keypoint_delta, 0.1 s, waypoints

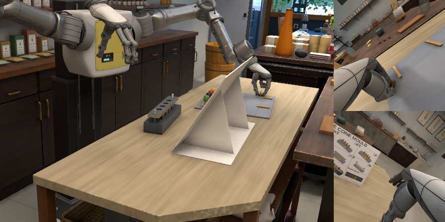R -134 192 1084, 0 100 0, 82 0 -58, 104, tips 9 -10 133, 25 112 135, 6 113 135, -11 113 131. L 482 473 1812, 0 100 0, -92 0 38, 4, tips 16 -37 134, 17 -67 135, 7 -47 78, -11 -44 69. Base. Camera 1337, 1 31 95, 100 -4 0

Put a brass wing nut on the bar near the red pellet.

R500500500501500501500499500t500500500i500500500m500500500r500500500 L501494500502500498494500502t501490497i502511497m500500497r500500497 B500500500
